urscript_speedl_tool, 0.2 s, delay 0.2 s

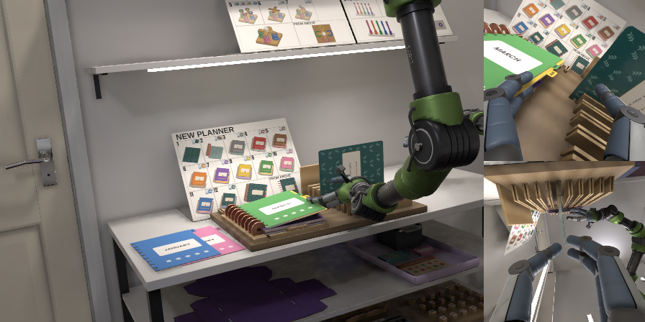R 526 349 1710, -86 21 -46, 47 -2 -88, 7, tips 0 -13 145, 12 12 146, -12 11 146. L 207 425 1495, -59 19 79, 70 -37 61, 96, tips 0 57 146, 12 -55 147, -12 -56 147. Base. Camera 1295, -2 21 98, 100 8 0

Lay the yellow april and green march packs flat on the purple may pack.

speedl(in_tool([0.000, 0.000, 0.000, 0.00, 0.00, 0.00]), a=5) # right
rq_move(241) # right
set_thumb([0.000, 0.000, 0.000]) # right
set_index([0.000, 0.000, 0.000]) # right
set_middle([0.000, 0.000, 0.000]) # right
speedl(in_tool([0.001, 0.007, -0.001, -0.02, -0.02, -0.11]), a=5) # left
rq_move(60) # left
set_thumb([0.000, 0.000, 0.000]) # left
set_index([0.000, 0.000, 0.000]) # left
set_middle([0.000, -0.002, -0.006]) # left
set_base([0.000, 0.000, 0.00])
